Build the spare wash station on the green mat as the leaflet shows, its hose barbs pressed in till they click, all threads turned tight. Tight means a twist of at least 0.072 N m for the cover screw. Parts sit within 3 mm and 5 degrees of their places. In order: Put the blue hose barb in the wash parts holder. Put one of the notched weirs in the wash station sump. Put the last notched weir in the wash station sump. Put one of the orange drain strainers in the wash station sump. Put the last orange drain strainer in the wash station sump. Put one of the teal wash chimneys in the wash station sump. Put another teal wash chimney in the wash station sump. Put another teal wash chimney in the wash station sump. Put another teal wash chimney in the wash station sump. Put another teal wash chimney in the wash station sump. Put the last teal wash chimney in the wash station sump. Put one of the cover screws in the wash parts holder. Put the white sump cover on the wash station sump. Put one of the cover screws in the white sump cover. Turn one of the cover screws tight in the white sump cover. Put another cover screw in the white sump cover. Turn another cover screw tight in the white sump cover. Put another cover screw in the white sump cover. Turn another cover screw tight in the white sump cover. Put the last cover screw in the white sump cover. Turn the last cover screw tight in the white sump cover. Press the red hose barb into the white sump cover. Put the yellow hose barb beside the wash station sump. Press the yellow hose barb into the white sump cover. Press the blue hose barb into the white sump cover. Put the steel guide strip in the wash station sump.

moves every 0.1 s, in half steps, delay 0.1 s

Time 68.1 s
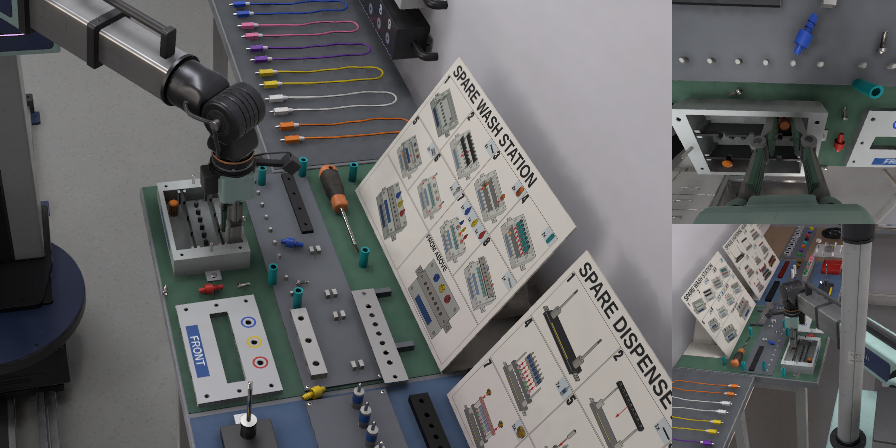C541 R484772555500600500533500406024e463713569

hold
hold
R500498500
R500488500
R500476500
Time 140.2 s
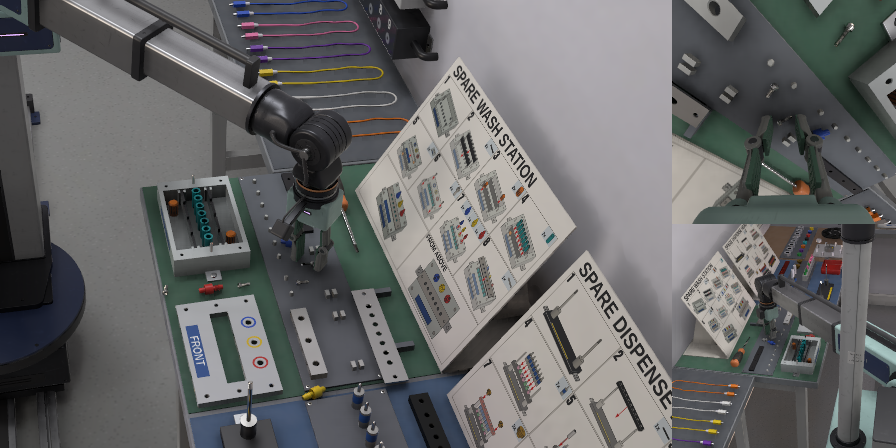C541 R516776547500600500412500548029e495716560

R487450484500494500500
R474462464500486500529
R459480446500476500500
R443498425500466500500
R429506408500456500500
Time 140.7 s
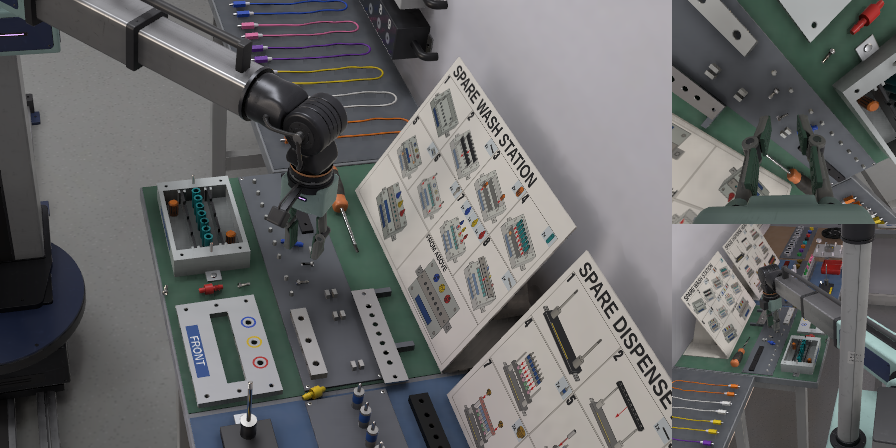C541 R512767542500600500409500542042e491708556

R418510394500452500500
R413512388500448500500
R410512385500448500500
R412512384500446500500
R413512385500448500500
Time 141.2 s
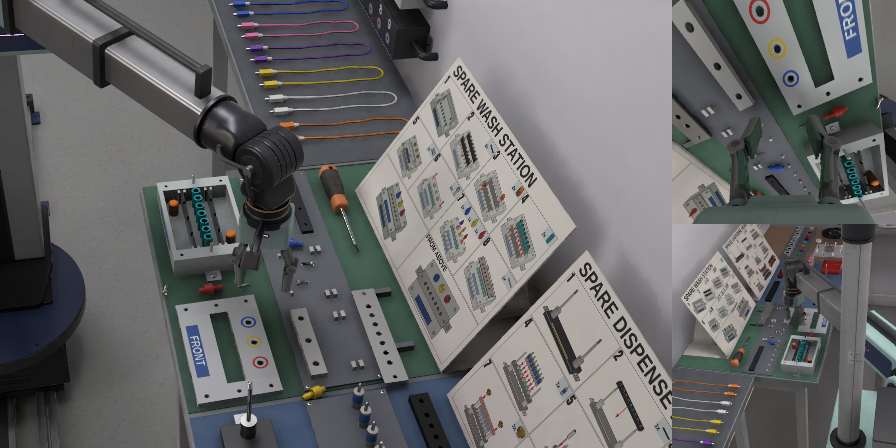C541 R497768522500600500401500511058e477710538

R414512389500450500500
R425510404500456500500
R442508424500464500500
R463504450498476501500
R479502473
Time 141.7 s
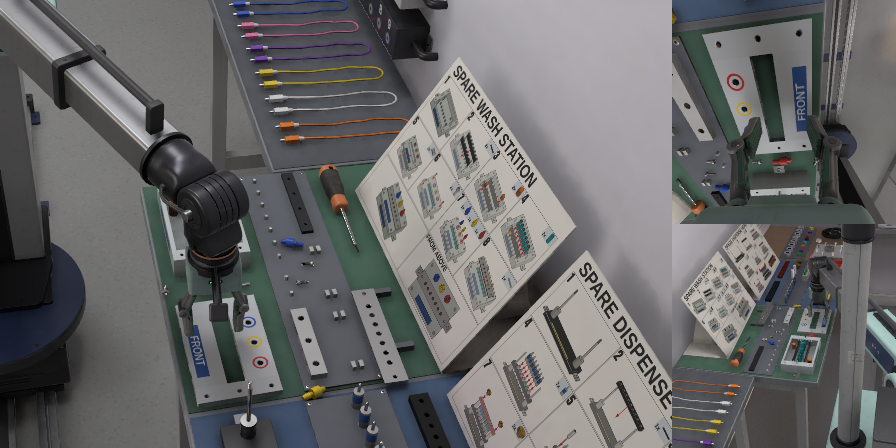C541 R481771501501600501403501478058e463712519

hold
hold
R500500500500500500500
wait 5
R500520500
R500538500
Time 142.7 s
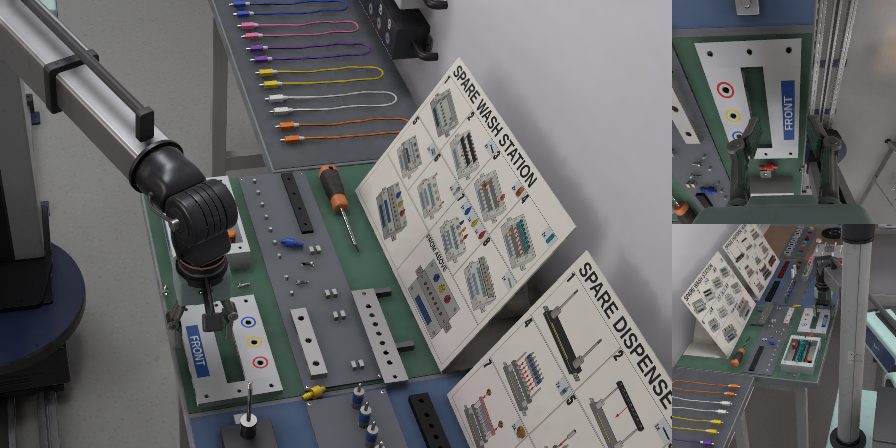C541 R478771497500600500404500472058e461712516

R500546500
R500538500
hold
R500510500
hold
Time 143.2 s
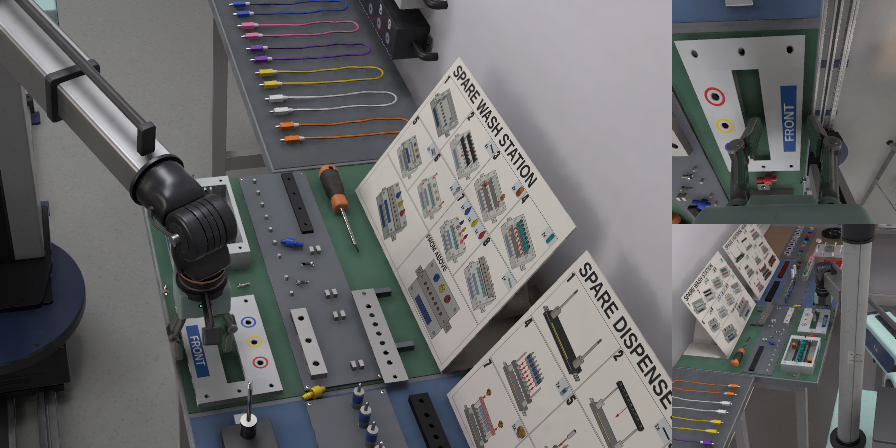C541 R478778497500600500404500472058e461718516

R500502500500500500478
R500500500
hold
hold
hold
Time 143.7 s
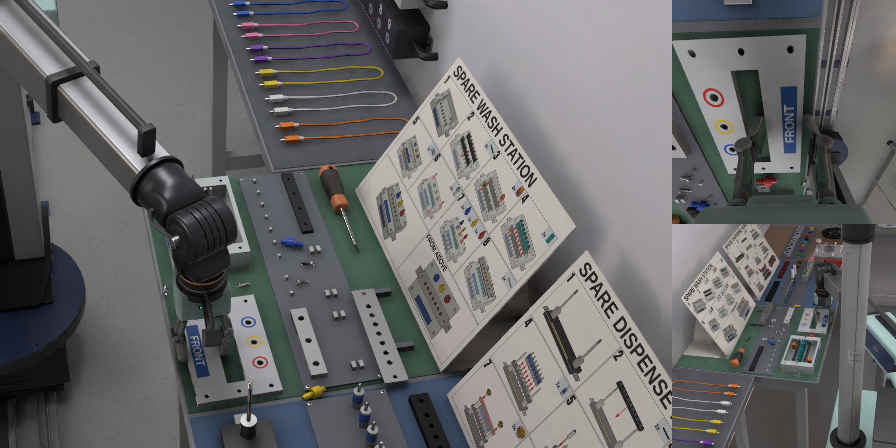C541 R478778497500600500404500472045e462718516

hold
R500488500
R500474500
R500450503
R498434507
R494430525
